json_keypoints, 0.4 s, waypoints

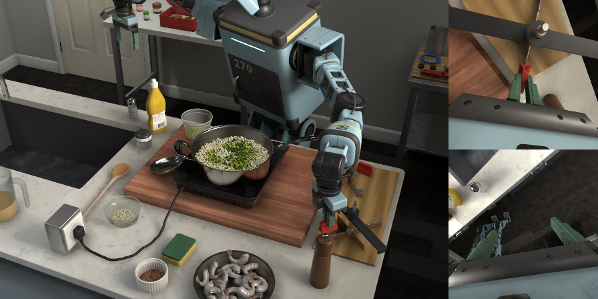R 339 -486 249, 0 0 -100, 0 -100 0, 110. L 490 660 94, -11 4 -99, 40 92 -1, 11. Base. Camera 1527 1280 1152, -58 -59 -57, -71 70 0
{"right": {"points": [339.4, -485.5, 368.9, 339.5, -420.6, 248.8, 339.3, -550.6, 248.9]}, "left": {"points": [503.0, 655.3, 213.4, 495.7, 673.7, 94.1, 483.5, 645.5, 94.4]}, "base": [0.0, 0.0, 0.000]}

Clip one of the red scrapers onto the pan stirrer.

{"right": {"points": [338.7, -485.6, 369.1, 338.9, -420.6, 249.1, 338.7, -550.6, 249.1]}, "left": {"points": [503.3, 657.0, 203.7, 494.4, 671.4, 84.5, 486.6, 653.0, 84.6]}, "base": [-0.2, 0.1, 0.000]}
